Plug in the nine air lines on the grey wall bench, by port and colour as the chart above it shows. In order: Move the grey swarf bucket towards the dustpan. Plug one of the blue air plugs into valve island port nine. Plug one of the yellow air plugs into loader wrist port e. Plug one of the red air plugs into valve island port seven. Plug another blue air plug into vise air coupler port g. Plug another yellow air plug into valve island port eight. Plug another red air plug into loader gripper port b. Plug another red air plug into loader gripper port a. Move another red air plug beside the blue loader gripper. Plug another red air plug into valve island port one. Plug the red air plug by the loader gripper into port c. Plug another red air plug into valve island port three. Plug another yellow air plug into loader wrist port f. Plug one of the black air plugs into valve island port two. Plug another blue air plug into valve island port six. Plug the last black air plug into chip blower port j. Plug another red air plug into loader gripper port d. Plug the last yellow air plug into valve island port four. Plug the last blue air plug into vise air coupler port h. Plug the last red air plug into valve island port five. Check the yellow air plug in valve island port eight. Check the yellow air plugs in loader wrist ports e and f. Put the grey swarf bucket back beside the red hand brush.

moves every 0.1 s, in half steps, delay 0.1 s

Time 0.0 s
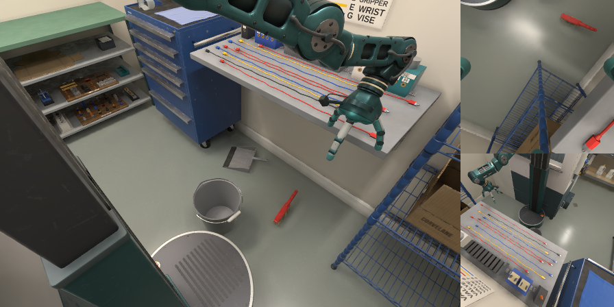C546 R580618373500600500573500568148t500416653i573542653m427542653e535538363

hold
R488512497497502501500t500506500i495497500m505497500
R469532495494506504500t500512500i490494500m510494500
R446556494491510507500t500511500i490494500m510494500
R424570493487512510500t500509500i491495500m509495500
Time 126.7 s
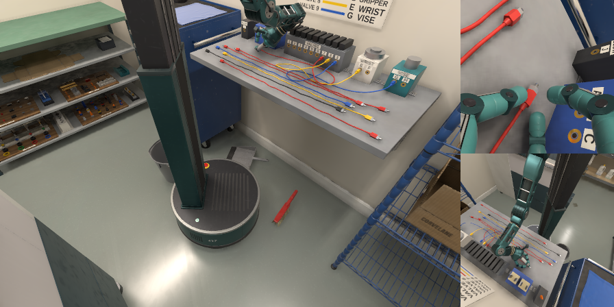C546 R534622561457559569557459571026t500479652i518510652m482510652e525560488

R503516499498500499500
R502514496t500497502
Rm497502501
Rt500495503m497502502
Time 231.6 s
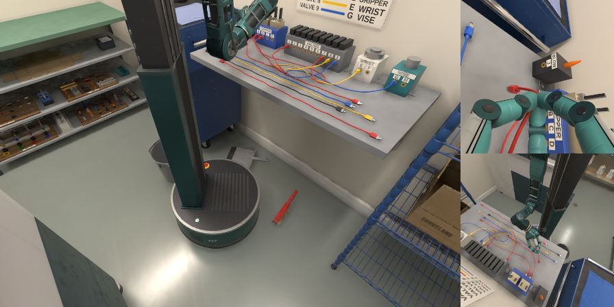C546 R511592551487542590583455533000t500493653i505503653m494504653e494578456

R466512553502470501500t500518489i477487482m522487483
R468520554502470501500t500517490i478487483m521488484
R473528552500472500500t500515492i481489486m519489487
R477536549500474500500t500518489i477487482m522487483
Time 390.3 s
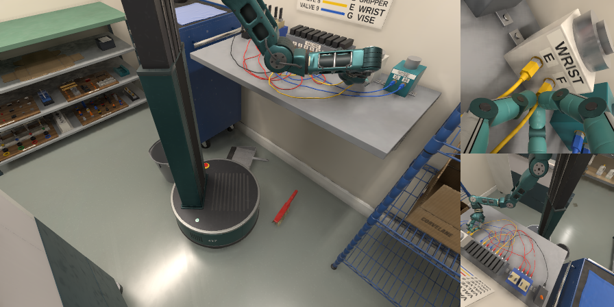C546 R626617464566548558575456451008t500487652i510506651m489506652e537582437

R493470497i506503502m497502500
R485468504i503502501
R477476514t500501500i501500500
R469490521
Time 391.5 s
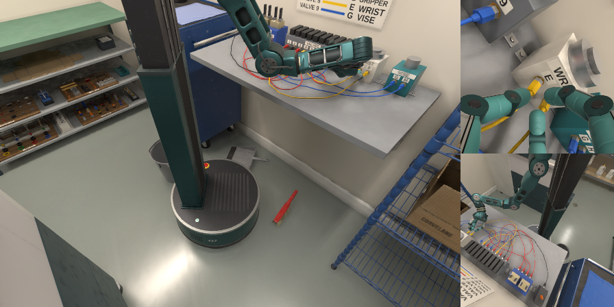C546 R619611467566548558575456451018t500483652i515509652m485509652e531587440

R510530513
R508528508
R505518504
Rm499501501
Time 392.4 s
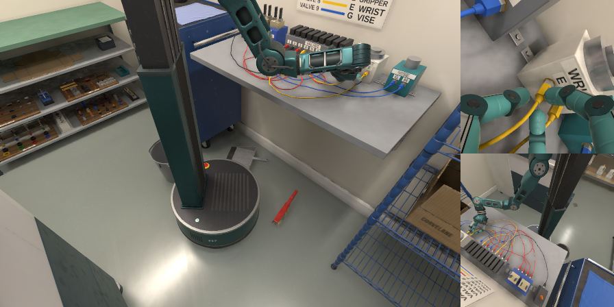C546 R621617470566548558575456451018t500482652i515509652m485509652e532586441

Rt500504500i495497500m504498500
Rt500504500m504498500
Rt500504500i495497500m504497500
Rt500504500i495497499m505497499
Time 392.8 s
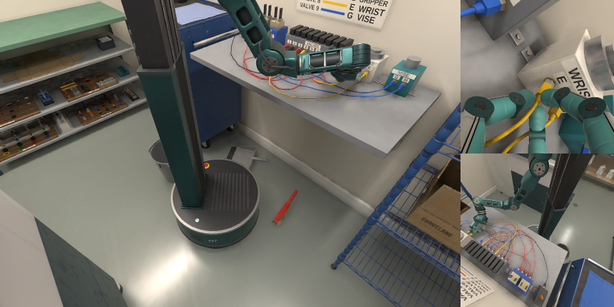C546 R621617470566548558575456451007t500489652i511506653m490506653e532586441

Rt500505500i498499499m505497499
Rt500505500m506497499
Rt500506500m506496499
Rt500501499m507496499
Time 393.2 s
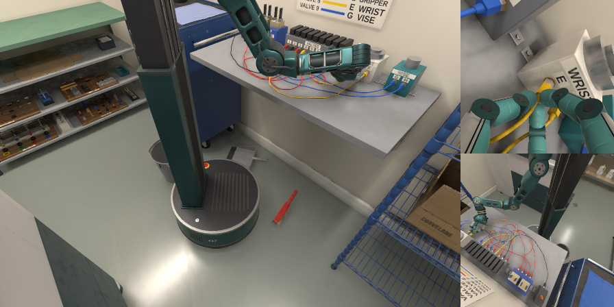C546 R621617469566547558575456451004t500491654i510506653m491505654e532587440

Rt500509495i490494495m511494494
R507500505t500510495m511493493
R511500509
R514498513
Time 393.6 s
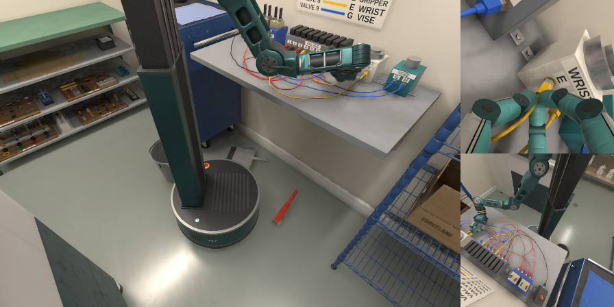C546 R621616470566547558575456451002t500491654i509505653m493504654e532586441

R517498516
R519498517
hold
R516504513
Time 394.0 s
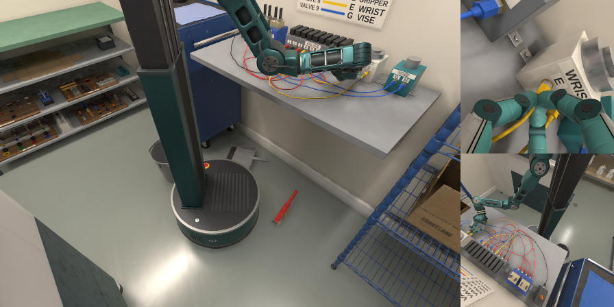C546 R621616470566548558575457451001t500492654i508505652m492505654e533586441

R511506509
R508506506
R504506502
R504506502
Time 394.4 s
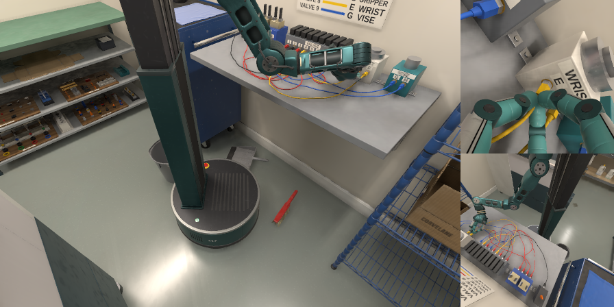C546 R621616470566547558575456451002t500492654i508505653m492505654e532586441

R504506502
hold
hold
R504504502t500507497i493496496m509495495
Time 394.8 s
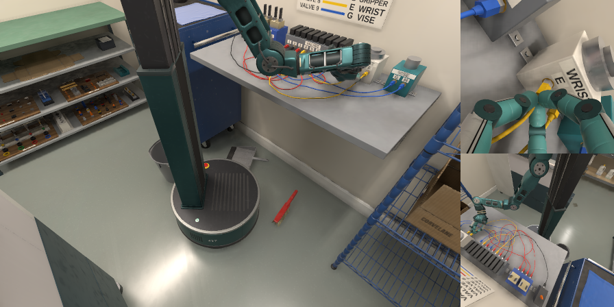C546 R621616470566547559575456451002t500492654i509505653m492505654e532586441

R502504501t500501498i498499498m503498497
Rt500494499i504502499m496502498
R501502498t500492499i505503500m494504499
R497496497t500491500i506503500m493504499
R494488493t500495500
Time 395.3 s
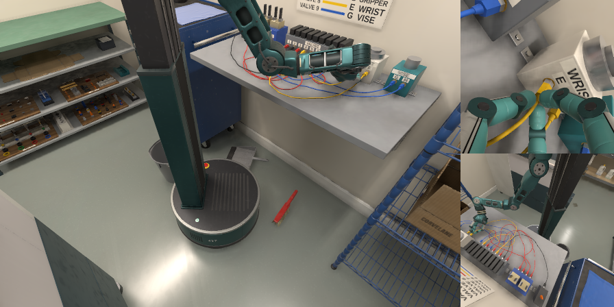C546 R621617470566547558575456451008t500487652i511506652m490506652e532586440

R491480492t500499500i502501500m495503500
R490476489
Rm499500500
R498494499m501499500
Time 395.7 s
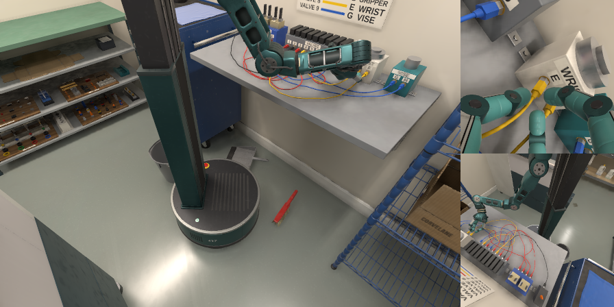C546 R619613468566548558575456451019t500483653i515509652m484509652e531587440

hold
hold
hold
R500502500
Re497488501
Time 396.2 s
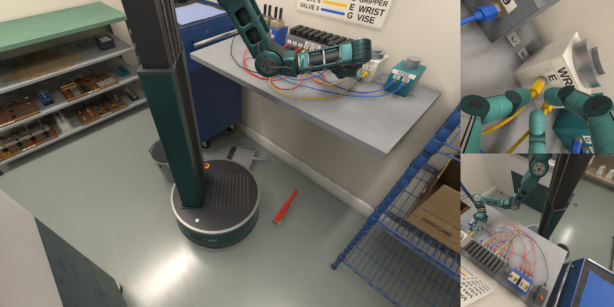C546 R619612468566548558575456451018t500483653i515509652m485509652e531587440

Re496476500
Re496466500
Re496466500
Re497464501
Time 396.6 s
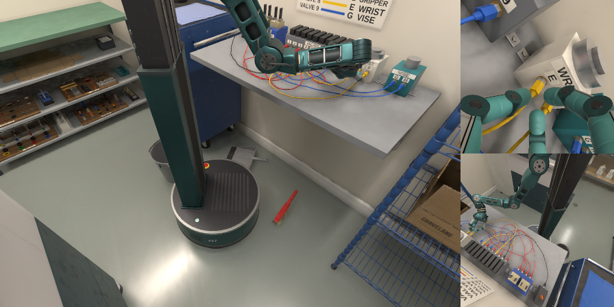C546 R619612468566547558575456451018t500483653i515509652m485509652e530583440

R498500499e497466501
Re498472499
hold
Re500492500
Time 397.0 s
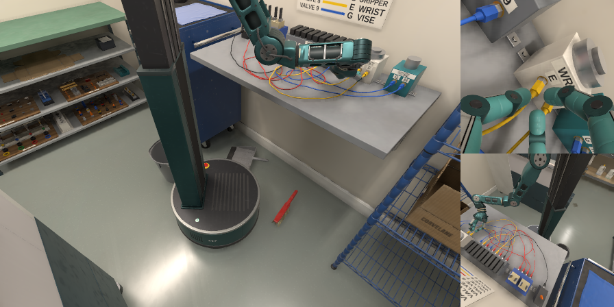C546 R619612468566547559575456451018t500483653i515509652m485509652e530576440

hold
hold
hold
hold
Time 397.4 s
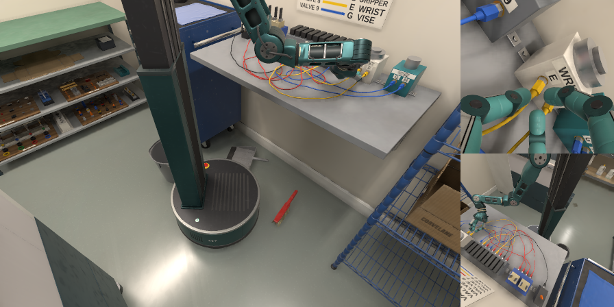C546 R619613468566548558575456451018t500483653i515509652m485509652e530575440

R492484492492500508500
R480470487487502516500
R455456487484512517500
R433450495486524513500
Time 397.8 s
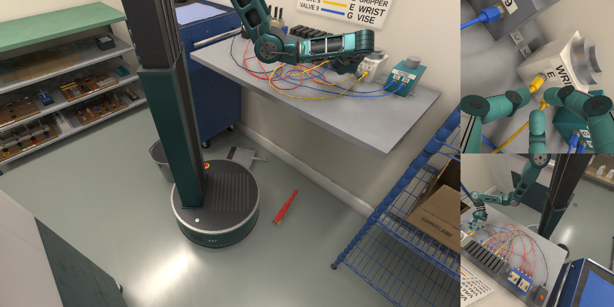C546 R616609466563555554578458452018t500483653i515509652m485509652e530575440

R408446510492532508500
R396446525498536504500
R390446533502536505500
R392446534502534505500
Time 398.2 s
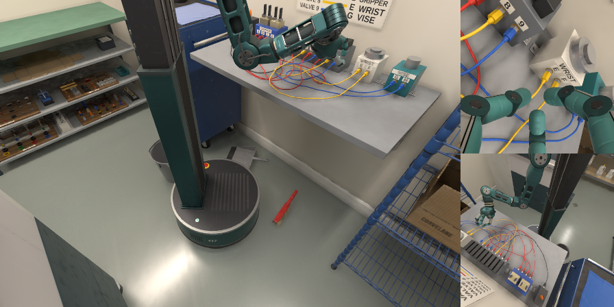C546 R598598468570562536567460438018t500483653i515509652m485509652e513583445

R394452533500534504500
R405464529500530504500
R435494520500522504500
R468524508
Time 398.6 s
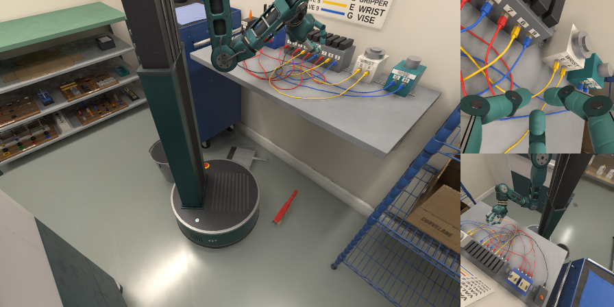C546 R576590473574565518552462423018t500483653i515509652m485509652e490586449

R490526502500504500500
hold
hold
R500500500
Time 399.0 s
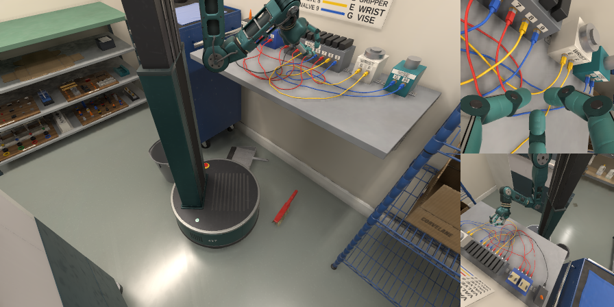C546 R575593474574565516550462422018t500483653i515509652m485509652e486586449

hold
hold
Rt500494500i505503500m495503500
Rt500488500i510506500m491505500
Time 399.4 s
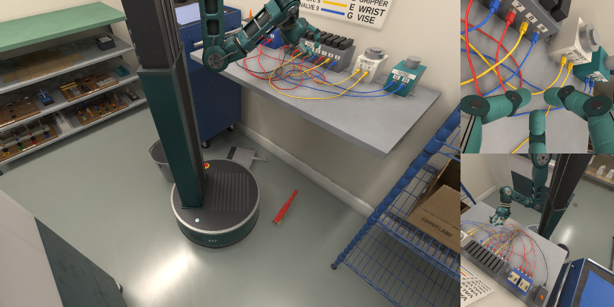C546 R575593474574565517550462423019t500482653i515509652m484509652e486586449

Rt500484500i514508500m486508500
Rt500483500i515509500m485509501
hold
hold
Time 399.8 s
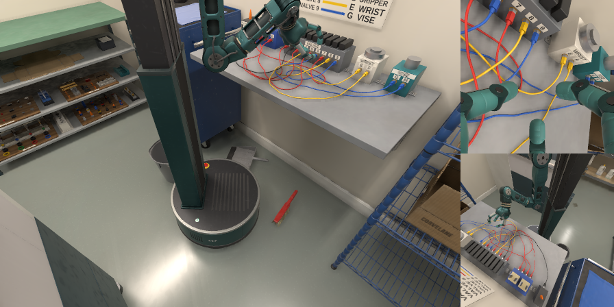C546 R575593474574565517550462423052t500465653i529517652m471517652e486586449

hold
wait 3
B500500501
B500500506
B500500513
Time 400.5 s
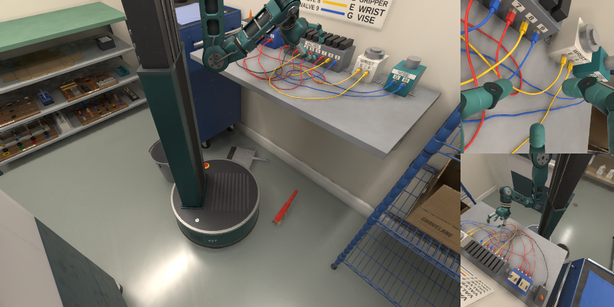C546 R575593474574565517550462423061t500461653i533519652m467519653e486586449

B500500521
R499500502 B500500528
B500500536
R499500502500498500500 B499500542
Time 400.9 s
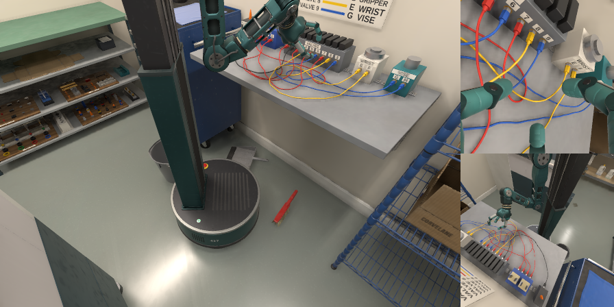C546 R573593479573565521554462425061t500461653i534519652m467519653e486586450

B499500549
B499500555
B500500561
R501500503 B500500565
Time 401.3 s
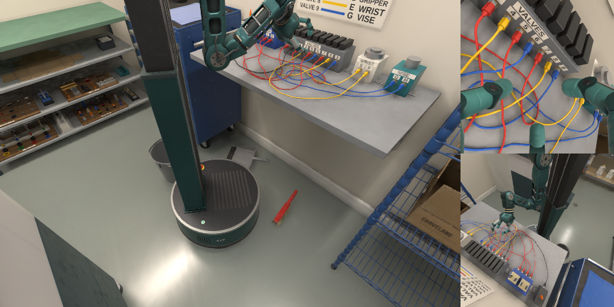C546 R568593493570565531565462434061t500461653i534519652m467519653e486586452

B500500570
B499500574
B499500578
R498500499 B499500582
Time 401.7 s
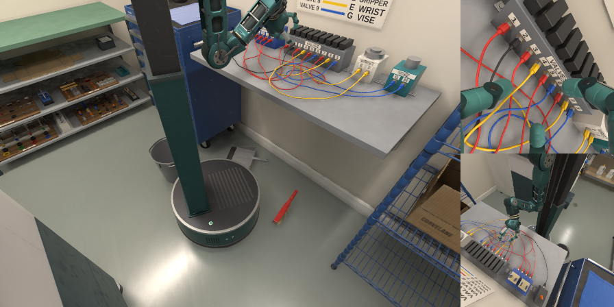C546 R558593512562565544576462448061t500461653i534519652m467519653e486586456

B499500585
B499500587
B499501589
B499501590
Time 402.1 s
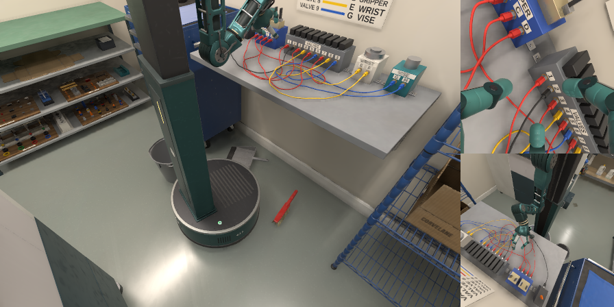C546 R538593534548565559588462470061t500461653i534519652m467519653e483586460

B498501590
B498501589
B499501589
B499501588
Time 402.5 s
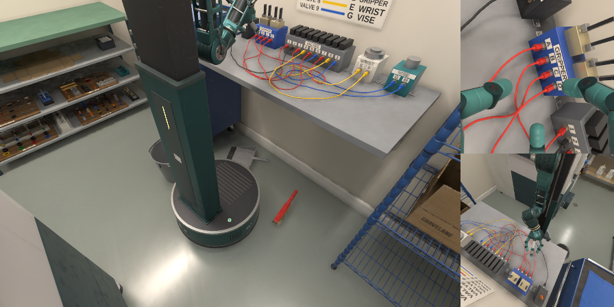C546 R518593547534565568592462490061t500461653i534519652m467519653e481586463

B499501585
B499501582
B499501579
B499501575
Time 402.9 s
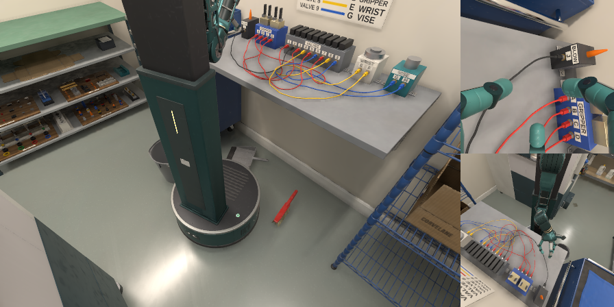C546 R493593556516565575592462513061t500461653i534519652m467519653e477586465

B499501571
B499501566
B499501560
B499501555
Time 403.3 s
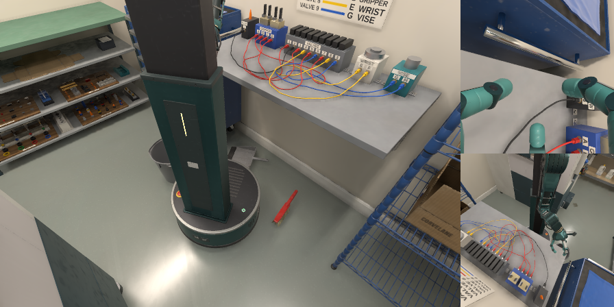C546 R469593559499565576586462533061t500461653i534519652m467519653e474586467

B499501549
B499501542
B499502535
R502500501 B499502528
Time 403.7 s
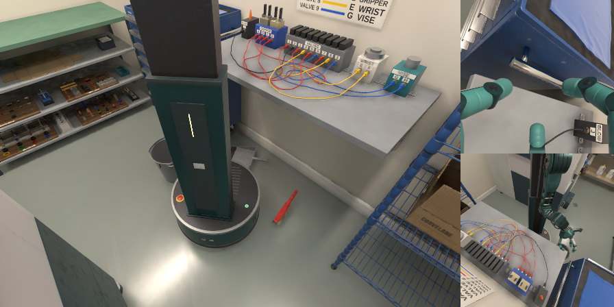C546 R455593558490565576581462544061t500461653i534519652m467519653e472586467

B499502522
B499502514
R503500499 B500502507
hold
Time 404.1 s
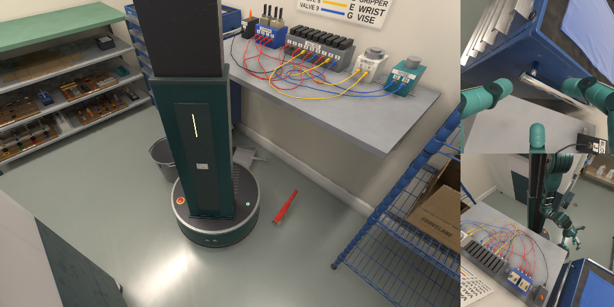C546 R448593557485565575578462549061t500461653i534519652m467519653e471586467

hold
hold
hold
hold
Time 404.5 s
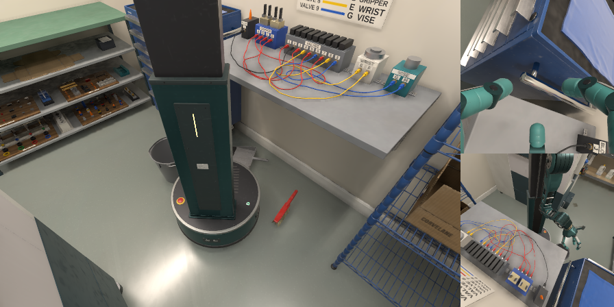C546 R448593556485565575578462549061t500461653i534519652m467519653e471586467

R479512482496494500500 B500500500
R458524462488486502500
R438540443482478501500
R425550431478474499500
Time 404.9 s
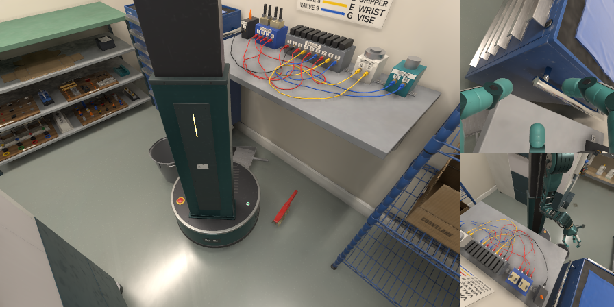C546 R443597551480568570575465556061t500461653i534519652m467519653e471586465

R418560427475472498500
R418568427475472498500
R418574434475472498500
R418580438476474496500
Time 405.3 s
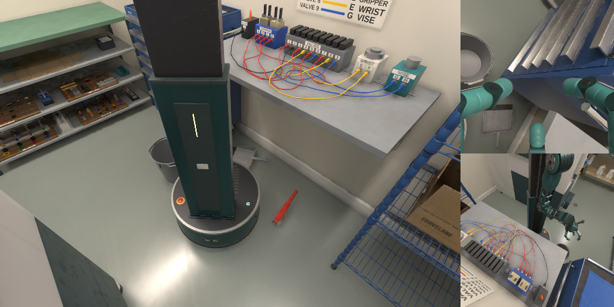C546 R426610536469579553562474574061t500461653i534519652m467519653e473585461

R417584445477476492500
R417588449480478491500
R418592453482478490500
R417594455486480487500
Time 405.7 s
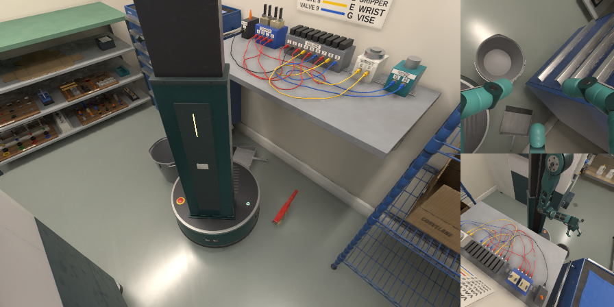C546 R407630523468588534546484587061t500461653i534519652m467519653e473586467

R416592457490482487500
R416592457493484486500
R419588456497486488500
R422580458499486487500
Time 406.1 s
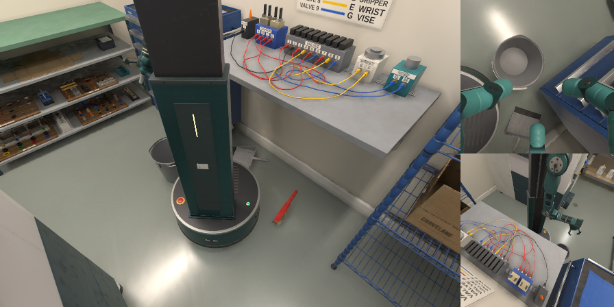C546 R390649513474593526534484593061t500461653i534519652m467519653e464586475

R437564464502488490500
R453544473503492493500
R474524484
R490506493500498500500
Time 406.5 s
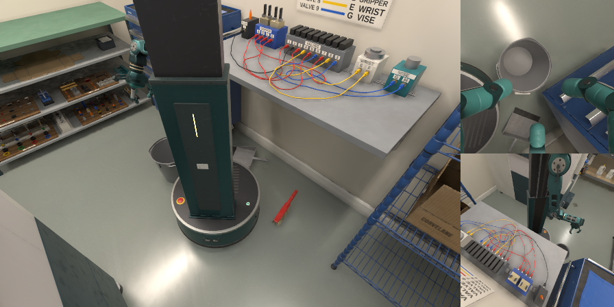C546 R380660507479594526527480594061t500461653i534519652m467519653e454584479

R500500500
hold
hold
R500506500
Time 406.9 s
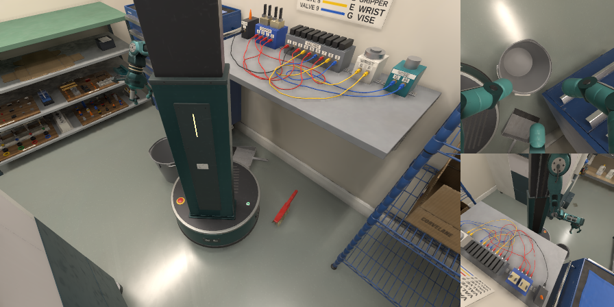C546 R380660507478594526527480594061t500461653i534519652m467519653e454584479

R500514500e500514500
R500524500e500528500
R500534500e503540499
R500544500e500542500
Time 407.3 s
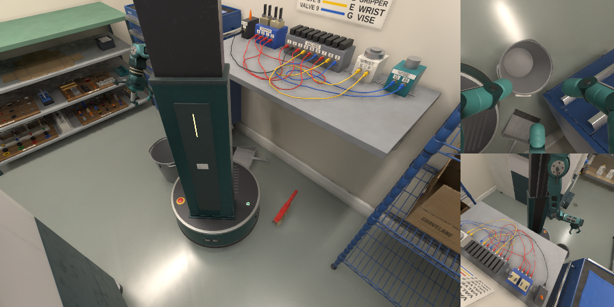C546 R380663507478594526527480594061t500461653i534519652m467519653e454586479

R500554500e497544501
R500554500e497544503
R500548500e499544502
R500544500e500544500
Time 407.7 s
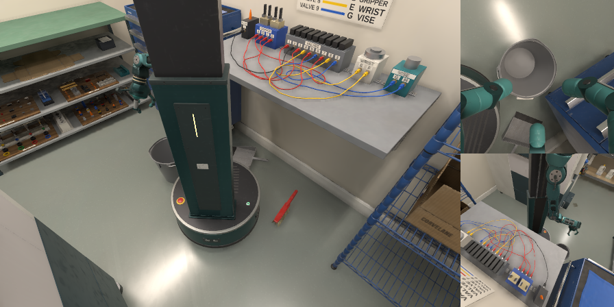C546 R380675507478594526527480594061t500461653i534519652m467519653e453597479

R500544500e500544500
R500542500e500544500
R500542500e500544500
R500544500e500544500
